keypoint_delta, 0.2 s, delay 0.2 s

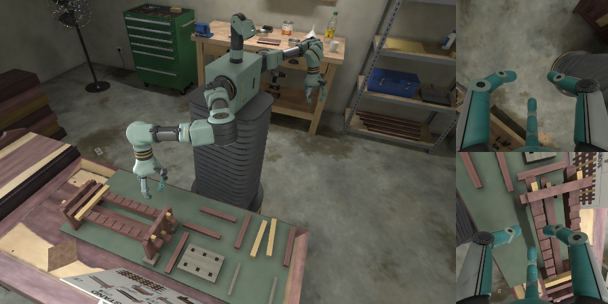R -269 752 609, 5 97 -22, -90 -5 -43, 42, tips 0 -29 147, 25 15 147, -25 15 146. L 486 696 1213, 19 97 -18, -63 -2 -77, 59, tips 0 37 146, 33 -19 147, -33 -19 147. Base. Camera 969, 2 67 74, 100 -3 0

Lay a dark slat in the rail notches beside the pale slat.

R621511443483503562515506509t500500500i500500500m500500500 L500500500498500497504500504t500500500i500500500m500500500 B500500500
